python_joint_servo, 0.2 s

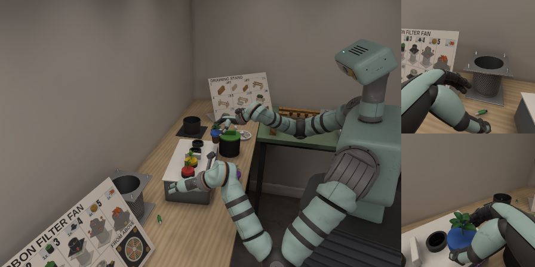R joints 51 29 -29 105 44 -93 127, 610 -76 212, 40 61 -68, 83 -56 -1, 46, tips 13 10 105, 18 68 105, 3 69 105. L joints 23 35 4 121 49 -101 114, 544 317 188, 53 -43 -73, -63 -78 0, 63, tips 13 -1 105, 20 -77 105, 5 -77 106. Torso joints 248. Base. Camera 79 978 829, 45 -76 -47, -86 -50 -1
right.servo_j([0.886, 0.502, -0.502, 1.829, 0.766, -1.617, 2.224])
right.gripper.move(0.046)
right.move_thumb(0.013, 0.010, 0.105)
right.move_index(0.018, 0.068, 0.105)
right.move_middle(0.003, 0.069, 0.105)
left.servo_j([0.408, 0.604, 0.076, 2.106, 0.860, -1.765, 1.987])
left.gripper.move(0.063)
left.move_thumb(0.013, -0.001, 0.105)
left.move_index(0.020, -0.077, 0.105)
left.move_middle(0.005, -0.077, 0.106)
torso.move(0.248)
base.move(0.000, 0.000, 0.000)

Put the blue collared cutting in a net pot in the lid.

right.servo_j([0.987, 0.437, -0.537, 1.639, 0.728, -1.494, 2.147])
right.gripper.move(0.031)
right.move_thumb(0.014, 0.020, 0.104)
right.move_index(0.017, 0.060, 0.104)
right.move_middle(0.004, 0.065, 0.104)
left.servo_j([0.302, 0.611, 0.173, 2.154, 0.817, -1.683, 1.993])
left.move_middle(0.005, -0.076, 0.106)
